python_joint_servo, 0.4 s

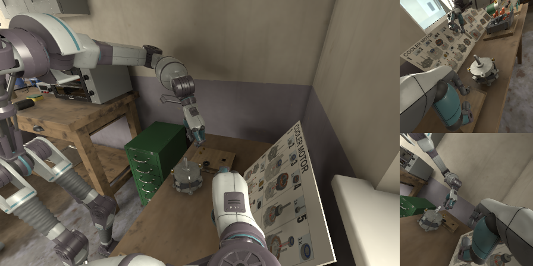R joints 76 30 -42 72 119 -80 -76, 771 -63 169, -9 56 -82, -14 81 57, 19, tips 24 31 133, 25 86 135, 8 54 93. L joints 78 74 -70 124 67 -47 9, 583 267 92, -1 2 -100, -74 68 2, 8, tips 25 -38 133, 27 -78 135, 8 -54 93. Torso joints 458. Base. Camera 811 -359 535, -27 82 -51, 96 28 -4
right.servo_j([1.334, 0.522, -0.739, 1.248, 2.081, -1.396, -1.329])
right.gripper.move(0.019)
right.move_thumb(0.024, 0.031, 0.133)
right.move_index(0.025, 0.086, 0.135)
right.move_middle(0.008, 0.054, 0.093)
left.servo_j([1.354, 1.294, -1.220, 2.160, 1.168, -0.813, 0.155])
left.gripper.move(0.008)
left.move_thumb(0.025, -0.038, 0.133)
left.move_index(0.027, -0.078, 0.135)
left.move_middle(0.008, -0.054, 0.093)
torso.move(0.458)
base.move(0.000, 0.000, 0.000)

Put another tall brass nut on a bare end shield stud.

right.servo_j([1.334, 0.521, -0.740, 1.245, 2.080, -1.396, -1.330])
right.move_thumb(0.024, 0.030, 0.133)
right.move_middle(0.008, 0.055, 0.093)
left.servo_j([1.331, 1.291, -1.257, 2.106, 1.054, -0.774, 0.314])
